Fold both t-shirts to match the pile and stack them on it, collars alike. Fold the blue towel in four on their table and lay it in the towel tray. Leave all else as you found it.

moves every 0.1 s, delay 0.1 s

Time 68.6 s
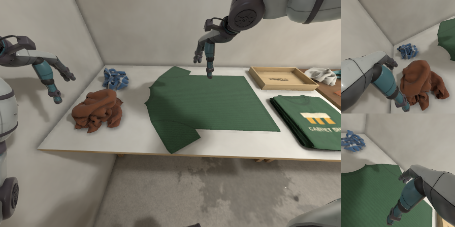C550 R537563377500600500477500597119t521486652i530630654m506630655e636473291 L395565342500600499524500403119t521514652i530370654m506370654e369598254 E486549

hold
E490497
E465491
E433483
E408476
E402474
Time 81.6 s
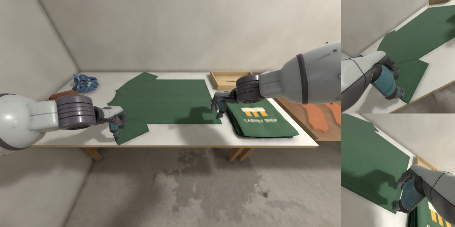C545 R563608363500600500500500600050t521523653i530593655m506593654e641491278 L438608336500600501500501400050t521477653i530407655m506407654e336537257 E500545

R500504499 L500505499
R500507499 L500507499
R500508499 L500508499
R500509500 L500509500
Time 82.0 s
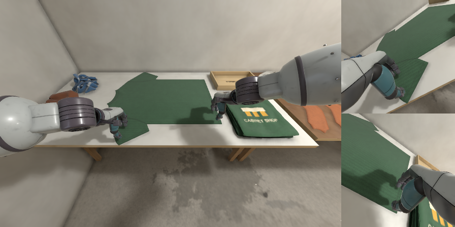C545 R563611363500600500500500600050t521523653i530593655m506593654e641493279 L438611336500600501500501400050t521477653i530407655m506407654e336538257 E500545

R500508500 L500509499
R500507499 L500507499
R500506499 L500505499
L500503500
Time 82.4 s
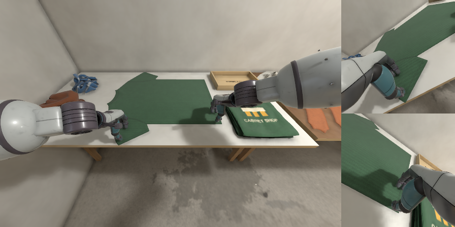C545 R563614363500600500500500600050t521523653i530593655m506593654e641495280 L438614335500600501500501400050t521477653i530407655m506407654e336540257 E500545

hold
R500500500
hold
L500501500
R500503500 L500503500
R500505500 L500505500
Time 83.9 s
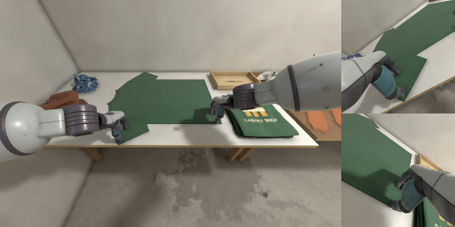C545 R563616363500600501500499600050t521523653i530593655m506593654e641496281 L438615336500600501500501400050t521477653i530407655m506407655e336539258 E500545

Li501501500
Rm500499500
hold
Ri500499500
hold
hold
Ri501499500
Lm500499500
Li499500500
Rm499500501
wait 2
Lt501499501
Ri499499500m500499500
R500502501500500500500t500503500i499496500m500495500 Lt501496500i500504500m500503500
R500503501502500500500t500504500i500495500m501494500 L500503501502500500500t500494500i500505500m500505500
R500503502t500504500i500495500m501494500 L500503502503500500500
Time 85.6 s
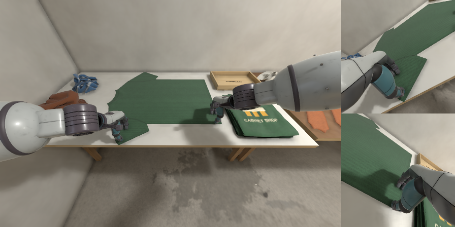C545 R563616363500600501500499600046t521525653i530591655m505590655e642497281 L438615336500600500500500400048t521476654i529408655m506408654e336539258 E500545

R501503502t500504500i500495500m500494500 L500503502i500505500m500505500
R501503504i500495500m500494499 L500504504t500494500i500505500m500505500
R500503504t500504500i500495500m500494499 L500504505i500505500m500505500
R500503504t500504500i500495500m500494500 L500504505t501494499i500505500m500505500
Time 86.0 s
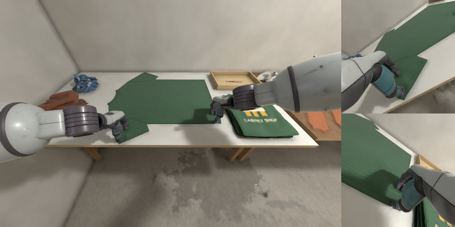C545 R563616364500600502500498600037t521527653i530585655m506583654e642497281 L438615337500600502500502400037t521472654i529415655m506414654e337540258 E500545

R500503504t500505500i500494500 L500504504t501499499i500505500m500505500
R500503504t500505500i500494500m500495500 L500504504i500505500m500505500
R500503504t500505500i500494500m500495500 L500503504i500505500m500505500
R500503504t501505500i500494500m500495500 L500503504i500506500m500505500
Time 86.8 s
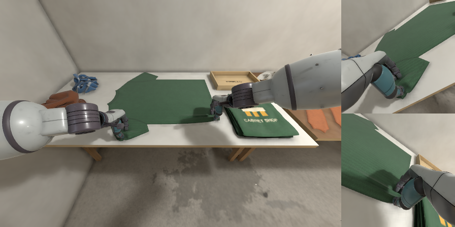C545 R563616367500600503500497600015t521537653i530572655m506571655e640497282 L439615339500600503500503400026t521473653i530427655m506426655e337540259 E500545

R501504504t500506500i500492499m500494500 L500503504i500507500m500505500
R500504503t500506500i500492499m500494500 L500504504i500507500m500505500
R500504503t500506500m500494500 L500504504i500507499m500505500
R500504503t500507500i500495499m500495500 L500504503i500506499m500505500
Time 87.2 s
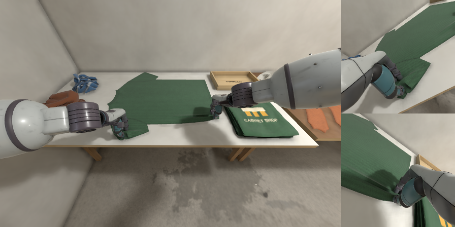C545 R563616368500600503500497600003t521542654i530564655m506565655e640497283 L439615340500600503500503400019t521473653i530435656m506432655e338540260 E500545

R500504503t500508499 L499503503m500506500
Rt501513496i499492497m500496498 L499503503t501495500m500501499
Rt503526490i499483493m501491495 Lt502481497i499510496m500504497
Rt504537484i498476489m501488493 Lt503468492i499516492m501508495
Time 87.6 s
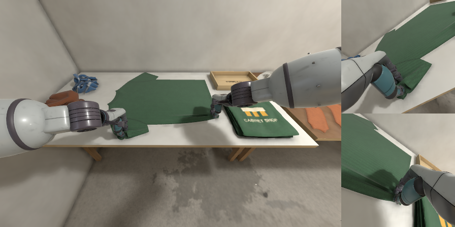C545 R563616368500600502500498600000t521544654i530563655m506561655e640497283 L439615341500600503500503400012t521472653i530441654m506437654e338540260 E500545

Rt505539483i497475488m501488493 Lt504464488i498519490m501511495
Lt503467488i499517491m501509496
Lt504467488
Rm503490495 Lt503467488m500505498
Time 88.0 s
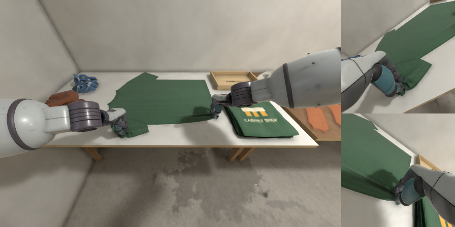C545 R563616368500600502500498600000t521546654i531562655m504559653e640497283 L439615341500600503500503400000t522462652i530443653m507445650e338540260 E500545

hold
R500503501 Lt503467488
R501502501 L500500502500500500500t503467488
R501500502499500500500 L500496502499500500500
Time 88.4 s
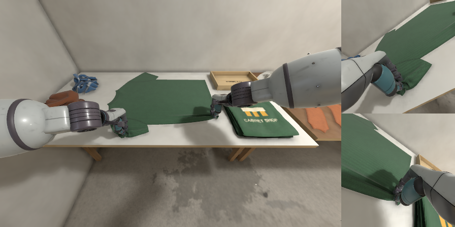C545 R563616368500600502500498600000t521546654i531562655m504559654e640497283 L439615341500600503500503400000t522461652i530442653m506446651e338540260 E500545

R501497502498500500500 L500491504498500500500
R500493503498500500500 L500485505498500500500
R501490503497500500500 L500480507497500500500t503467487
R501489503496500500500 L500477508496500500500e503487507
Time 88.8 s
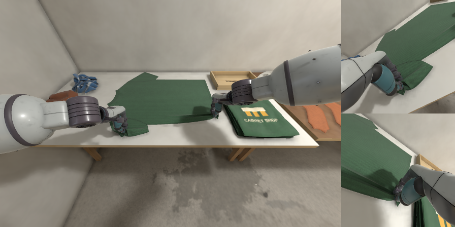C545 R563614369500600500500500600000t521546654i531562655m504558654e638493283 L438611342500600500500500400000t522460652i530442654m506446651e338538261 E500545

R501488504495500500500i497476488 L500476510495500500500
R501489505495500500500 L500478510495500500500
R501489506495500499500 L500480512495500500500
R501491505496500499500 L500482513496500500500
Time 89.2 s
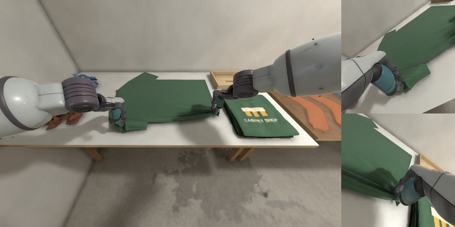C545 R563610370500600494500506600000t520546654i530562655m504558654e636489283 L439603345500600494500494400000t522460652i530442654m506446651e339534263 E500545

R501491505496500500500e495494502 L500483514496500501500
R502492506496500500500e499499501 L500483515496500501500
R502492507496500500500e500502501 L500483516496500500500
R501494507496500500500e500503502 L500485518496500500500
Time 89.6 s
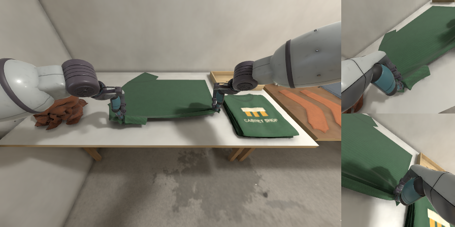C545 R564606372500599488500512599000t520546653i530562655m504558654e634486284 L439596351500599488500488401000t522460652i530442654m506446651e342531268 E500545

R500493507496500500500 L500485520496500500500
R501493508496500500500 L500486522496500500500
R501494508496500500500e497502504 L500488522496500500500
R501495508496500500500e500507504 L500488524496500500500
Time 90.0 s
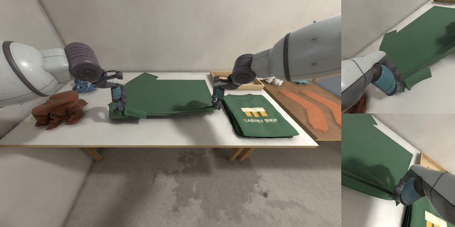C545 R565603375500598482500518598000t520546653i530562655m504558654e632486286 L438589360500598482500482402000t522460652i530442654m506446651e346528275 E500545

R501496508496500500500e501509504 L500489525497500500500
R501496509496500500500e500509505 L500490525497500501500
R501497507497500500500 L500493522497500501500
R501498506498500500500 L500495518498500500500e510493512
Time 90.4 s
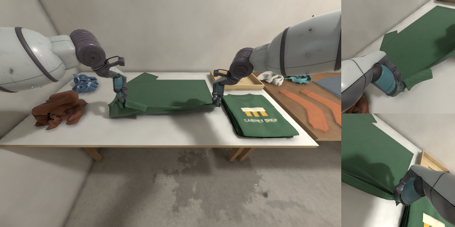C545 R565601378500597477500523597000t520546653i530562655m504558654e632489287 L438585368500597477500477403000t522460652i530442654m506446651e350526281 E500545

R500498504498500500500 L500497512499500500500e506494507
R500498503 L500498507e503499504
Le501503502
hold
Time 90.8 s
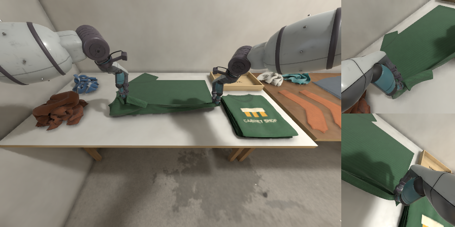C545 R565601380500597474500526597000t520546653i530562655m504559654e631490289 L438584374500597475500475403000t522460652i530442654m506446651e353525285 E500545

hold
hold
hold
hold
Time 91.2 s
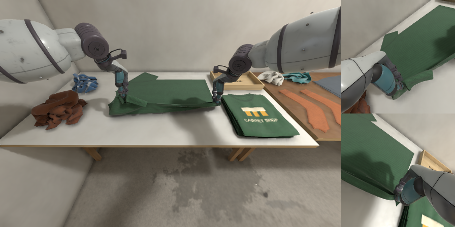C545 R565600380500597474500526597000t520546653i530562655m504559654e631489288 L438583374500597475500475403000t522460652i530442654m506446651e353524284 E500545

hold
hold
L500500500499500500500
hold
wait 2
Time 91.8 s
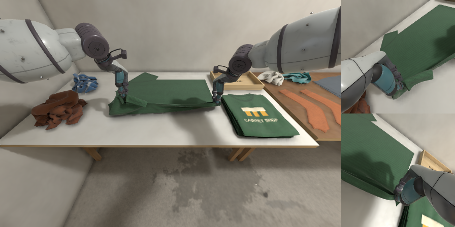C545 R565600380500597474500526597000t520546653i530562655m504559654e631489288 L438583374500597474500474403000t522460652i530442654m506446651e353524285 E500545

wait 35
R500500501 L500500502
R500500502499500500500 L500500505499500500500
R500500504497500500500 L500501511497500500500
R500501507495500500500 L500503516496500500500
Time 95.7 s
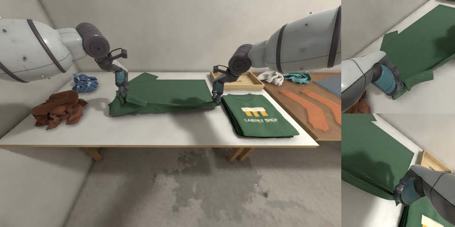C545 R565600381500596473500527596000t520546653i530562655m504558654e631490289 L438583376500596473500473404000t522460652i530442654m506446651e354524287 E500545

R500502510494500500500 L500504521494500500500
R500503511494500500500e494511512 L500506524494500500500e517498520
R500502512493500500500e495515512 L500507526493500500500
R501502511493500500500e494516513 L500507526493500500500
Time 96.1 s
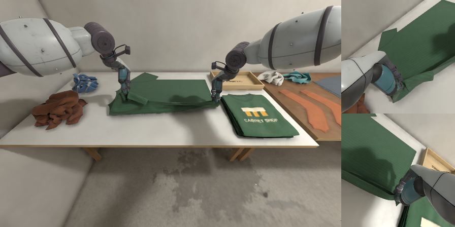C545 R565601384500594465500535594000t520546653i530562655m504559654e628492293 L438585383500594465500465406000t522460652i530442653m506446651e359525292 E500545

R500503510493499500500 L500509525493500500500
R500502511493500500500 L500509525494500500500
R500503511493500500500e488513515 L500510524493500500500
R499503510493500500500e490515513 L500509524494500501500
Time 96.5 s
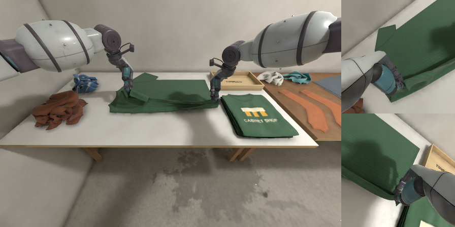C545 R565602389500589455500545589000t520546653i530562655m504559654e624499300 L438589395500589454500454411000t522460652i530442653m506446651e371527303 E500545

R500504510493500500500e490516513 L501511523494500501500
R501503510494500500500e490514512 L501511523495500500500
R500504509495500500500e490514512 L500512522495500500500
R499506508495500500500 L499514521495500501500
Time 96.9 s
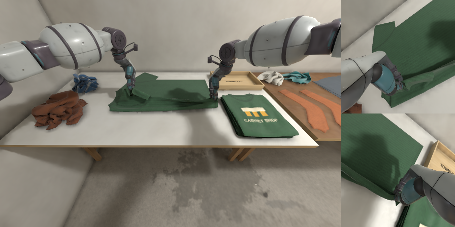C545 R565603392500585447500553585000t520547653i530562655m504559654e620505304 L438593404500584446500446416000t522460652i530442653m506446651e382529311 E500545

R499506509495500500500 L500515521495500501500
R499506510495500500500e487515513 L500516521496500500500
R500507509495500499500e488517512 L500518520496500500500
R500508508495500500500e490518510 L500517519496500501500
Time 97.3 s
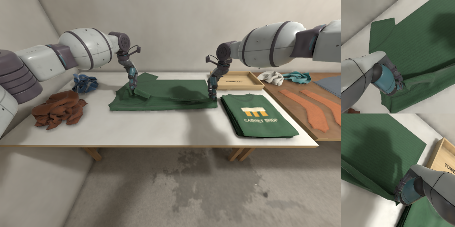C545 R565606395500581441500559581000t520547653i530562655m504559654e616509308 L438599411501581441500441419000t522460652i530442653m506446651e392532316 E500545

R499507506496499500500e491516509 L501516516496500501500
R500506504496499500500e492514508 L500512513497500501500
R500504503 L500510508
R499501503499500500500e497510503 L500505505499501500500
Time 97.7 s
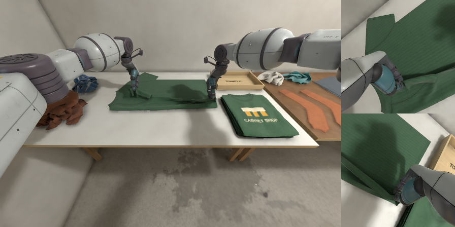C545 R565608397500577436500564577000t520547653i530562655m504559654e611516312 L438605417500577436500436423000t522460652i530442653m506446651e407536323 E500545

L500501502
hold
hold
hold
